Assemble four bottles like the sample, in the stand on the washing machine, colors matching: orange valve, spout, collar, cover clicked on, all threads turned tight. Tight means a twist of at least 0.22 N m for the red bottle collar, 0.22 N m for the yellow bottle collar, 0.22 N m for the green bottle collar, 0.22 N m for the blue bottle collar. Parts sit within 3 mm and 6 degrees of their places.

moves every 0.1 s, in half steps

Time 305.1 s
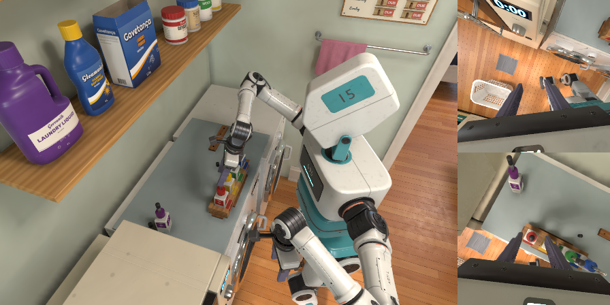C545 R487728437471596500502500600060e521665510 L535726342500600500485500599060e583681289

R535470558501494487500
R548480580501492484500
R555488592500490482500
R558494596502490481500e550524581
R558500596502488481500e555528576
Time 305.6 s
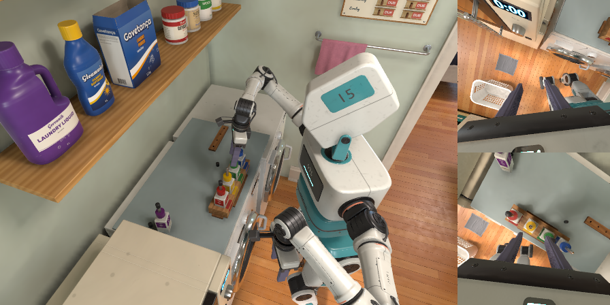C545 R500723458484599499494500600060e532669530 L535726343500600500485500599060e583681289

R557504594502490481500e554536570
R551506585504492481500e547534557
R544510572505492485500
R532512552504494489500
R519510533502496491500
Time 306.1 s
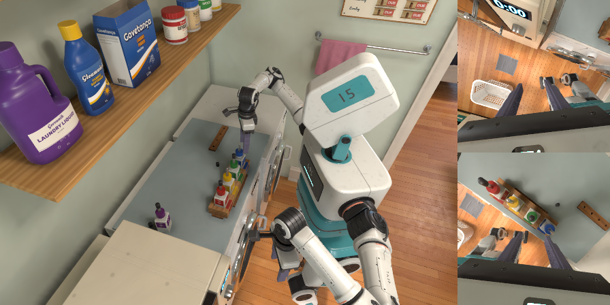C545 R513726479499600499486500599060e545678544 L535726342500600500485500599060e583681289

R510506516
hold
hold
hold
B500500498
